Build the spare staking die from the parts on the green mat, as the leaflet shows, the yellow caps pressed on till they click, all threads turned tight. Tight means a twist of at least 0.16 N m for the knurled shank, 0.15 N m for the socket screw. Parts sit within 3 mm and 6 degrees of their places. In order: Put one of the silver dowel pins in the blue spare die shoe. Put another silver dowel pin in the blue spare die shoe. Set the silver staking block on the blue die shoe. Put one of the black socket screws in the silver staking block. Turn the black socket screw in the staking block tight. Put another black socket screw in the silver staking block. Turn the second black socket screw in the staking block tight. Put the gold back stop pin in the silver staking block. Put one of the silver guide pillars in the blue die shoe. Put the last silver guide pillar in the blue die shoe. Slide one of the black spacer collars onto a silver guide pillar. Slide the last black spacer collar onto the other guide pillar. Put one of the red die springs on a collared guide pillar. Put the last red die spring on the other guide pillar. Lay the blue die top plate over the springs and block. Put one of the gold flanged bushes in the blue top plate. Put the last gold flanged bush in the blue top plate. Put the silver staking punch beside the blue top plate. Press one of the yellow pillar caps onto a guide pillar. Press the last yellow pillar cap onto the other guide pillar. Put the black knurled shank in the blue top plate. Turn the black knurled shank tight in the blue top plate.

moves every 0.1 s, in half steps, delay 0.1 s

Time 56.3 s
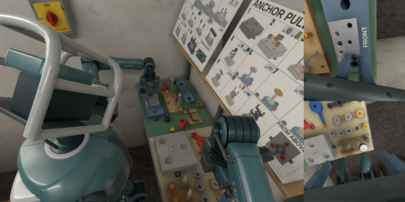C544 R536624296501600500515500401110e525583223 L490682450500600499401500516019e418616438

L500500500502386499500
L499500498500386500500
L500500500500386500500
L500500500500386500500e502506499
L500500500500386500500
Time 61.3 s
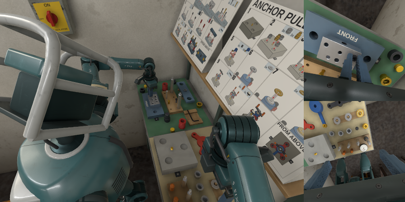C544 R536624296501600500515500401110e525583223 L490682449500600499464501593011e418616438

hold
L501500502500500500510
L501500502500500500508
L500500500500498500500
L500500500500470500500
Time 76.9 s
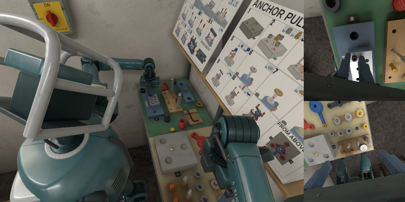C544 R536624296501600500515500401110e525583223 L490682450500600500600500494019e417617438

L499500498500386500500
L500500500500400500500
L500500500500424500481
L500500500500454500500
L500500500500480500500
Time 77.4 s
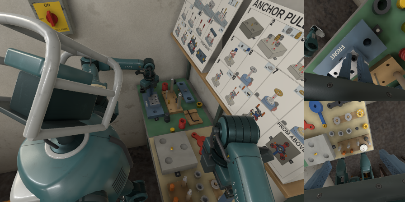C544 R536624296501600500515500401110e525582223 L490682450500600500570500572012e417617437

hold
hold
L502500499500528500500
L502500499500572500500e503502501
L500500500500600500500
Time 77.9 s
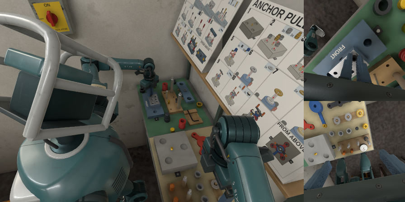C544 R536624296501600500515500401110e525582223 L490682450500600500576500565011e417617437

L500500500500608500500
L500500500500610500500e502504499
L500500500500610500500
L500500500500610500500
L500500500500610500500
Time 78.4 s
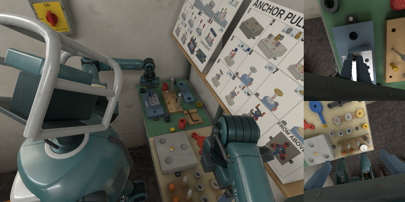C544 R536624296501600500515500401110e525583223 L491682450500600500596500471011e417618437

L500500500498610501500
L500500500498610501500e502506499
L498500501500610500500
L498500501499610498500
L498500501499610498500
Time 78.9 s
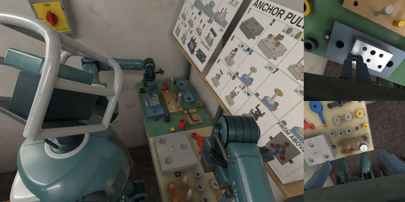C544 R536624296501600500515500401110e525582223 L491683449500600500536500407011e418617438

L498500501500610500500
L498500501500610500500
L498500501500610500500e502506499
L499500503500610500500
L499500503500610500500
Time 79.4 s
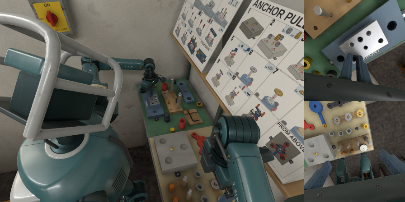C544 R536624296501600500515500401110e525582223 L491683449500600499432500426011e418617438

L499500503500610500500
L499500503500608500500
L499500503500600500500e502506499
L499500503500588500500
L500500504500572500500
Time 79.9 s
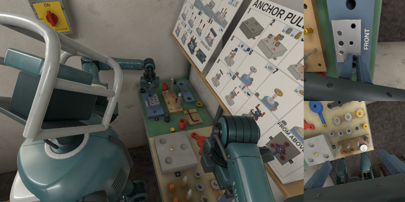C544 R536624296501600500515500401110e525582223 L490683449500600499401500513011e418617438

L500500504502558499500
L500500504502546499500
L501500502502534499500
L501500502500528500500
L501500502500524500500
